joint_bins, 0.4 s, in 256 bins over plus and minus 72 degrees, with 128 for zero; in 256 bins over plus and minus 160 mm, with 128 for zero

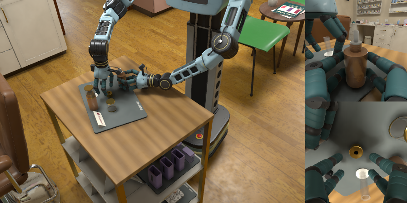R joints 59 18 -63 57 53 -87 12, 582 -174 832, 2 -7 -100, 94 34 0, 48, tips 19 -32 131, 19 32 131, -19 32 131, -19 -32 131. L joints 48 12 -100 61 -136 -29 -79, 483 -147 829, 35 -93 -9, -94 -35 0, 35, tips 19 25 130, 19 -26 131, -19 -26 131, -19 25 131. Torso joints 729. Base. Camera 1267 643 1647, -59 -46 -66, -58 81 -5

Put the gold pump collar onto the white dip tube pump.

128 128 128 128 128 128 128 110 128 128 128 128 128 128 128 128 128 128 128 128 128 128 128 128 128 128 128 45 128 128 128 128 128 128 128 128 128 128 128 128 128 128 128 128
